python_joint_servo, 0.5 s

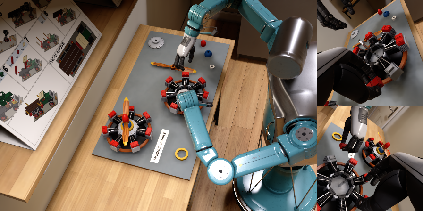R joints 118 61 -86 113 101 -66 6, 498 -198 214, 0 0 -100, 66 76 0, 40, tips 15 19 125, 21 74 125, 4 74 126. L joints 87 21 -63 98 81 -76 -6, 502 -17 131, 1 1 -100, -23 97 0, 15, tips 15 -32 124, 21 -61 125, 3 -62 125. Torso joints 212. Base. Camera 491 908 1427, 8 -59 -81, -100 -3 -7
right.servo_j([2.065, 1.061, -1.504, 1.973, 1.768, -1.158, 0.096])
right.gripper.move(0.040)
right.move_thumb(0.015, 0.019, 0.125)
right.move_index(0.021, 0.074, 0.125)
right.move_middle(0.004, 0.074, 0.126)
left.servo_j([1.525, 0.361, -1.106, 1.703, 1.416, -1.322, -0.097])
left.gripper.move(0.015)
left.move_thumb(0.015, -0.032, 0.124)
left.move_index(0.021, -0.061, 0.125)
left.move_middle(0.003, -0.062, 0.125)
torso.move(0.212)
base.move(0.000, 0.000, 0.000)

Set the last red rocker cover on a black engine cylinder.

right.servo_j([2.066, 1.061, -1.503, 1.974, 1.769, -1.159, 0.097])
right.gripper.move(0.039)
right.move_thumb(0.015, 0.019, 0.124)
left.servo_j([1.513, 0.303, -1.176, 1.854, 1.213, -1.315, 0.288])
left.gripper.move(0.000)
left.move_thumb(0.017, -0.050, 0.118)
left.move_index(0.020, -0.048, 0.120)
left.move_middle(0.004, -0.054, 0.122)
